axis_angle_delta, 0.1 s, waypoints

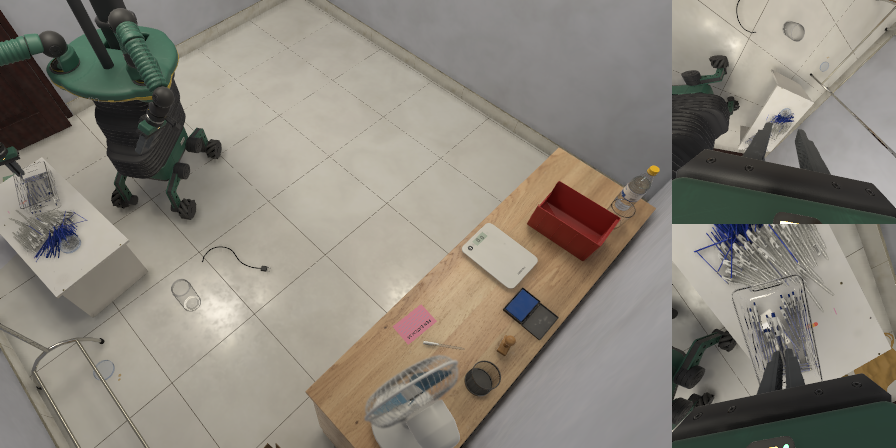R 437 -443 180, 0 1 -100, 63 -77 0, 8. L 473 372 581, 26 -50 -82, 92 -13 37, 40. Base. Camera 1473 1342 1918, -51 -11 -85, -20 98 -1

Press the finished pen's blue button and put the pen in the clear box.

right position: -0.1 0.7 -7.1; rotation: -0.74 -0.63 0.23 0.2; gripper: 0.0
left position: 0.0 0.0 0.0
base: 0.0 0.0 -0.1
